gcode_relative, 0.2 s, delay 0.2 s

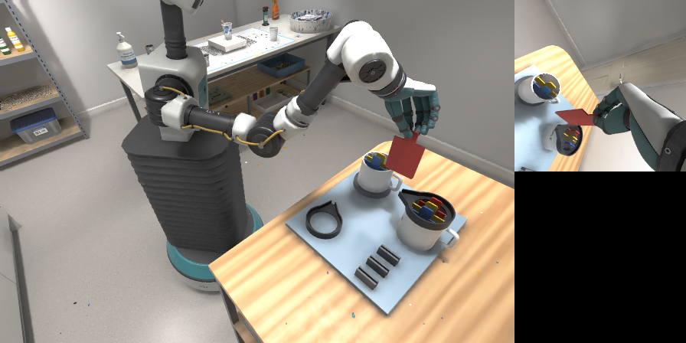R 696 -308 286, 40 -23 -89, 63 78 8, 0, tips 15 38 124, 21 52 126, 4 53 125, -13 47 122, -28 49 109. Base. Camera 462 -854 647, -16 72 -68, 99 16 -6

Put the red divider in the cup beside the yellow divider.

G91 G1 X-1.0 Y37.8 Z-10.7 A0.0 B0.0 C0.2 S0.0
